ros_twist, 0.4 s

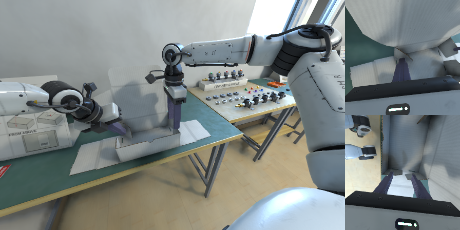R 488 -264 88, 1 -1 -100, 97 -24 1, 65. L 576 -61 56, 36 -39 -85, -33 -90 27, 0. Base. Head -32 33. Camera 143 -46 385, 71 -44 -55, -53 -85 0

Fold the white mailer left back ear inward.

right_twist: {linear: {x: 0.000, y: 0.000, z: 0.000}, angular: {x: 0.00, y: 0.00, z: 0.00}}
right_gripper: {position: 0.066}
left_twist: {linear: {x: 0.041, y: -0.060, z: -0.001}, angular: {x: 0.00, y: 0.00, z: 0.00}}
left_gripper: {position: 0.001}
cmd_vel: {linear: {x: 0.000, y: 0.000}, angular: {z: 0.000}}
head: {pan: 0.00, tilt: 0.00}
